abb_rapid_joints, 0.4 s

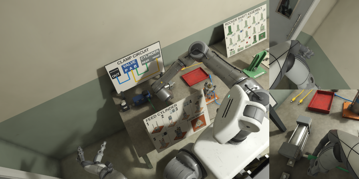R joints 92 28 -109 95 -109 75 25, 581 -63 868, 50 25 -83, -16 -92 -37, 0, tips 18 39 121, 19 62 123, 7 48 68, -11 46 60. L joints -29 53 70 141 -120 69 -76, 390 496 1231, 89 -32 -32, -34 -94 1, 104, tips 9 10 133, 25 -112 135, 6 -113 135, -11 -113 131. Torso joints 756. Base. Camera 28 326 1990, 55 -18 -82, -54 -83 -17
T_ROB_R: MoveAbsJ [92.1,27.6,-108.7,94.5,-108.5,74.9,25.3], vmax, fine, tool0;
T_ROB_R: g_MoveTo 0.2;
T_ROB_R: Set_thumb [17.8,38.8,121.1];
T_ROB_R: Set_index [19.0,62.0,122.7];
T_ROB_R: Set_middle [7.3,48.3,68.0];
T_ROB_R: Set_ring [-10.8,46.3,60.1];
T_ROB_L: MoveAbsJ [-28.5,52.7,69.7,141.3,-119.5,69.4,-75.9], vmax, fine, tool0;
T_ROB_L: g_MoveTo 103.7;
T_ROB_L: Set_thumb [8.8,9.9,133.1];
T_ROB_L: Set_index [24.9,-112.5,134.8];
T_ROB_L: Set_middle [6.5,-112.5,135.3];
T_ROB_L: Set_ring [-11.4,-113.3,131.3];
Set_torso [755.5];
Set_base [0.0,0.0,0.0];

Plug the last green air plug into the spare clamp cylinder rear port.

T_ROB_R: MoveAbsJ [91.4,27.2,-108.9,93.6,-109.1,74.4,25.2], vmax, fine, tool0;
T_ROB_R: g_MoveTo 0.0;
T_ROB_R: Set_thumb [18.9,49.1,118.2];
T_ROB_R: Set_index [21.1,51.1,117.7];
T_ROB_R: Set_middle [7.3,49.3,67.0];
T_ROB_R: Set_ring [-10.8,47.3,59.1];
